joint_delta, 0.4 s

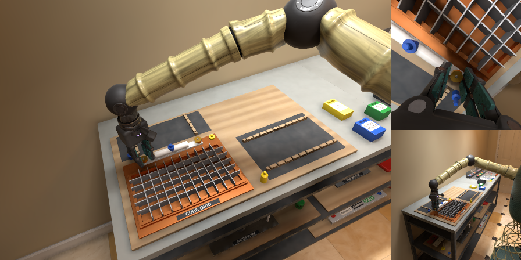R joints 107 14 59 76 -66 -69 -126, 868 22 911, 0 0 -100, 2 100 0, 30. Torso joints 618. Base. Camera 340 217 1490, 57 -47 -68, -69 -71 -9

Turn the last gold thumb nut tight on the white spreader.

R500500500501501500500470 B500500500
